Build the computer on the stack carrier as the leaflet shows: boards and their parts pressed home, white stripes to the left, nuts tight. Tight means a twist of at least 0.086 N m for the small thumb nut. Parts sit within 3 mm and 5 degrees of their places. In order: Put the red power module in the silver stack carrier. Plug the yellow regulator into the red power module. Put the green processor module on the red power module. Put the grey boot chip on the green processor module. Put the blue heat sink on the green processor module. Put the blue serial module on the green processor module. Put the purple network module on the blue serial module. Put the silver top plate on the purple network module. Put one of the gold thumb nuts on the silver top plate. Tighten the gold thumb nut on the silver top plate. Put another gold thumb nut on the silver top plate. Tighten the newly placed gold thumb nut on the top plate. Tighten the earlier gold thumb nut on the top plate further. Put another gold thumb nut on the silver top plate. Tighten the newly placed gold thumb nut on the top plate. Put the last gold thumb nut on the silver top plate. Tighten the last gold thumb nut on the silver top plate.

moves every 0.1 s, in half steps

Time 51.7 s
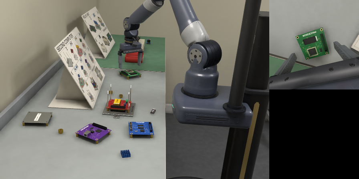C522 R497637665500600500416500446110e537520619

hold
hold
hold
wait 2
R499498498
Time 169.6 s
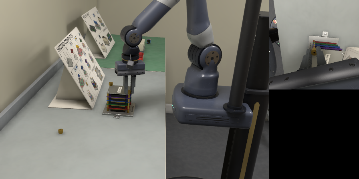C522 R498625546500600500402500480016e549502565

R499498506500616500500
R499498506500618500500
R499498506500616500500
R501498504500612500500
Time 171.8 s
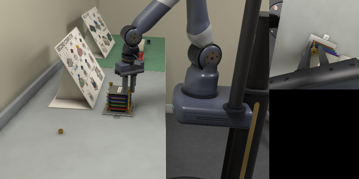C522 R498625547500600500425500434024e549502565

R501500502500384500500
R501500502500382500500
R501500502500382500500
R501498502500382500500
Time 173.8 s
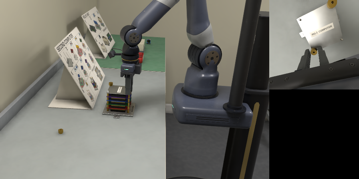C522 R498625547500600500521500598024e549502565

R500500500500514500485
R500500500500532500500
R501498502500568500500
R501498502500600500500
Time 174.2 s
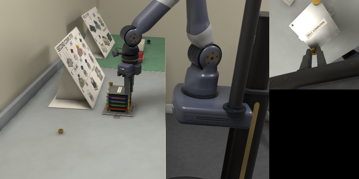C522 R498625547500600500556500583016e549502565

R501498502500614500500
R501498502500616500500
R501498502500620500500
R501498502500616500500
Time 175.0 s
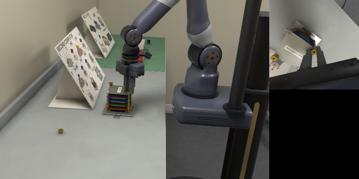C522 R498625547500600500577500436016e549502565

R498498501500616500500
R498498501500618500500
R498498501500618500500
R498498501500616500500
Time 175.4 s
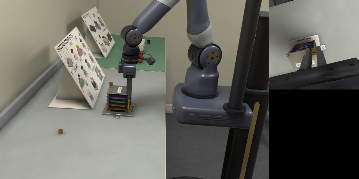C522 R498625546500600500487500401016e549502565

R498498504500618500500
R498498504500618500500
R498498504500616500500
R498498504500616500500
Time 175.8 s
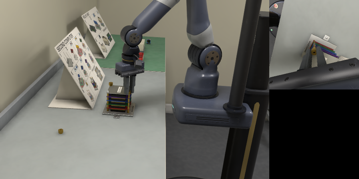C522 R498625546500600500415500448016e549502565

R498498504500618500500
R498498504500618500500
R498498504500618500500
R498498504500618500500
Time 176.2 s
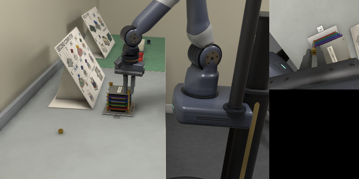C522 R498625546500600500406500534016e549502565

R501498504500620500500
R501498504500608500500
R501498504500566500500
R501498504500524500500
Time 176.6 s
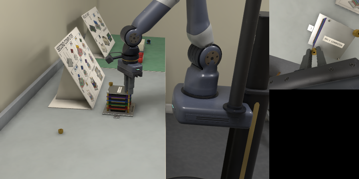C522 R498625546500600500445500583016e549502565

hold
hold
R501500502500500500500
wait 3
R500498503500484500510
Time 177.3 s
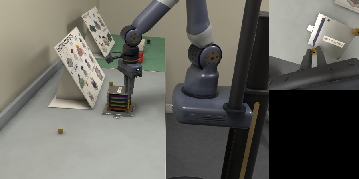C522 R498625546500600500446500584016e549502565

R501498504500466500508
R501498504500432500500
R501498502500400500500
R500498500500384500500
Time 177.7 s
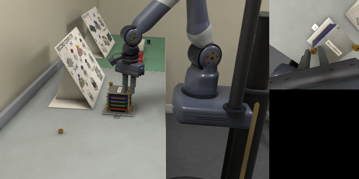C522 R498625547500600500412500548024e549502565

R500500500500382500500
R501500502500382500500
R501500502500384500500
R501498502500382500500
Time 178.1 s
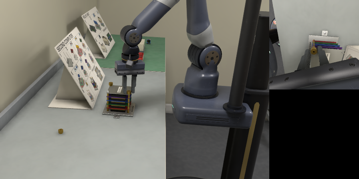C522 R498625547500600500408500461024e549502565

R501498502500382500500
R501500502500382500500
R501500502499384498500
R501500502499382498500
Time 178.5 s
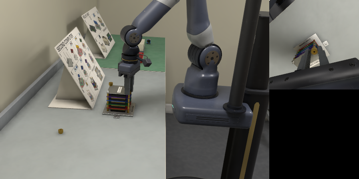C522 R498625547500600500473500404024e549502565

R501500502500382500500
R501498502500382500500
R500498500500384500500
R498500501498382501500
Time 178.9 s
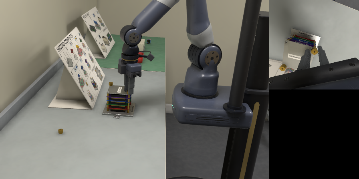C522 R498625547500600500558500418024e549502565

R501500502500382500500
R501498502500384500500
R501498502500384500500
R501500502500382500500
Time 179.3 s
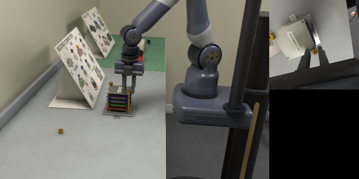C522 R498625547500600500600500495024e549502565

R501500502498384501500
R501500502498380501500
R501498502500380500500
R500498500500382500500
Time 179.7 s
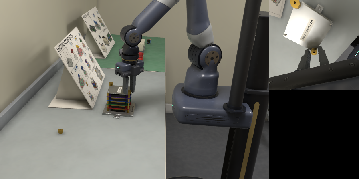C522 R498625547500600500567500575024e549502565

R500500500500390500500
R501500502500430500500
hold
hold
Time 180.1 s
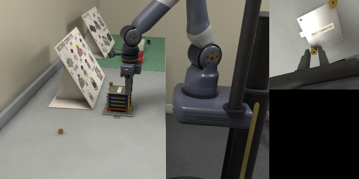C522 R498625547500600500520500598024e549502565

hold
R501500502500514500485
R501500502500532500500
R501498502500568500500
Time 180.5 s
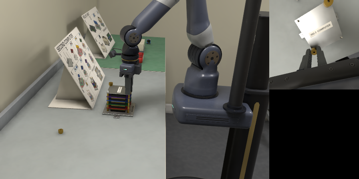C522 R498625546500600500531500595016e549503565

R500498503500600500500
R500498503500612500500
R501498502500618500500
R501498502500616500500
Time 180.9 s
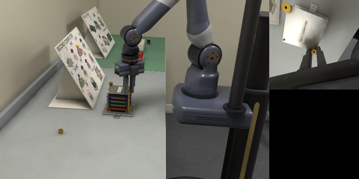C522 R498625547500600500591500542016e549502565

R500498503500618500500
R500498503500616500500
R500498503502616499500
R498498501502618499500
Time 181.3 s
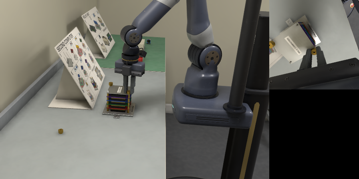C522 R498625547500600500590500456016e549502565

R498498501500618500500
R498498501500616500500
R498498501500618500500
R498498501500618500500
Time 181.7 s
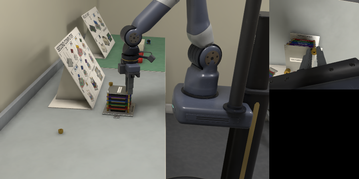C522 R498625546500600500522500403016e549502565

R498498504500618500500
R498498504502618499500
R498498504502620499500
R498498504501620502500
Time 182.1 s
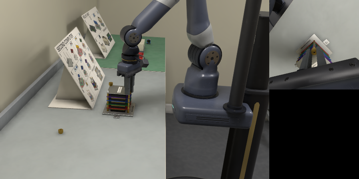C522 R498625546501600499437500422016e549503565

R498498504501618502500
R498498504502618499500
R498498504502614499500
R498498504503584500500
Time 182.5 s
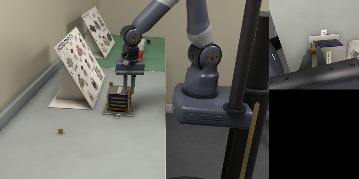C522 R498625546500600499400500498016e549503565

R498498504501556502500
R501498504500544500500
R501498504500540500500
R501498504500540500500
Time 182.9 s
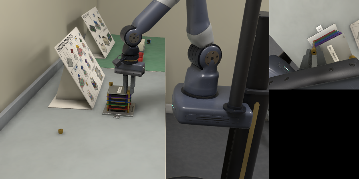C522 R498625546500600499406500534016e549502565

R501498504500540500500
R501498504502540499500
R501498504502540499500
R501500502500498500500
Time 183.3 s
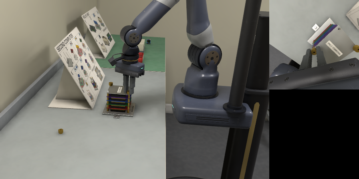C522 R498625546500600500417500556016e549502565

hold
hold
hold
hold
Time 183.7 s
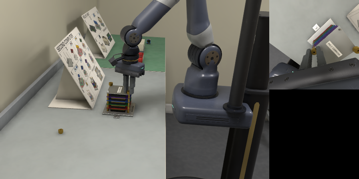C522 R498625546500600500415500553016e549502565

R501500502500498500520
hold
hold
hold
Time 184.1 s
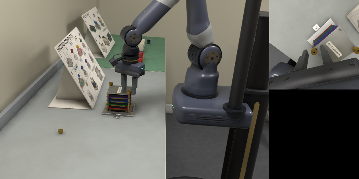C522 R498625546500600500415500553036e549503565

hold
R501494502500468500500
R501486502500422500500
R501482502498398501500
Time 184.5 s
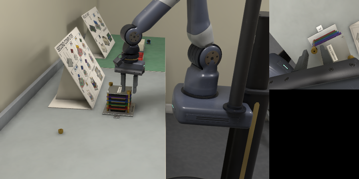C522 R498623546500600500401500517036e550502565

R501482502498392501500
R500480503500390500500
R497480503500390500500
R492484509500392500500
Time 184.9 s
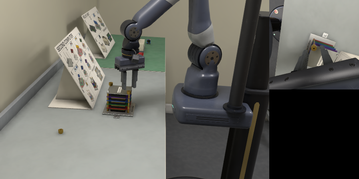C522 R497620547500600499420500440036e553501567

R484488518500390500500
R480494526500390500500
R477498529500392500500
R476498527500388500500
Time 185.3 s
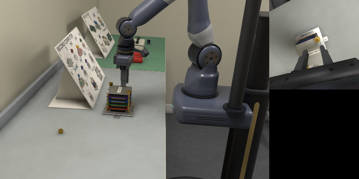C522 R492618552500600500491500400036e552502568

R476500527500392500500
R475500530501390502500
R477498529501390502500
R477498529500390500500
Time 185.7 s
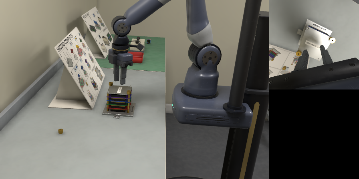C522 R487618558500600500568500427036e548502569

R474500528500390500500
R476500527500392500500
R476498527500392500500
R477500529500390500500
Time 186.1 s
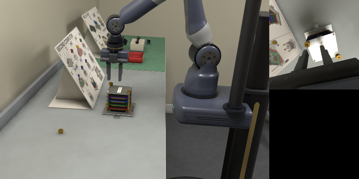C522 R482618563500600500599500490036e544504571

R477502529498390501500
R483506521498392501500
R490512513501392502500
R497514505501392502500
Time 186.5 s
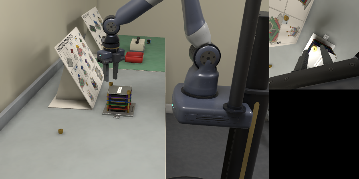C522 R478620568500600500567500574036e540505572

R501514502500392500500
R501514502500424500500
R501514502500468500500
R501512502
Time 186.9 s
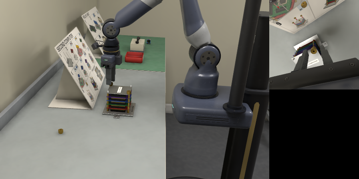C522 R478623568500600500528500596036e538506572

R501512502498500501473
R500508500
R503502500500500500500
hold
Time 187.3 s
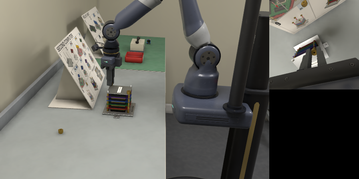C522 R478625567500600500528500596016e537507572

R503498503
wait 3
R503498503500548500500
R503498503500596500500
R503498503500612500500
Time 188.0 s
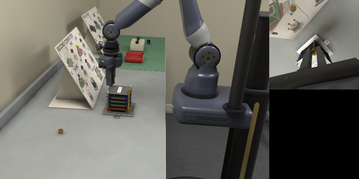C522 R478625568500600500560500580016e537507572

R501498502502612499500
R501498502502616499500
R501498502500614500500
R500498500500612500500
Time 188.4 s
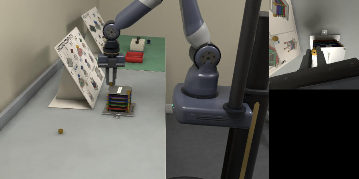C522 R478625568500600500600500508016e537507572

R500498500500610500500
R498498501500582500500
R498498501500552500500
R498498501500542500500
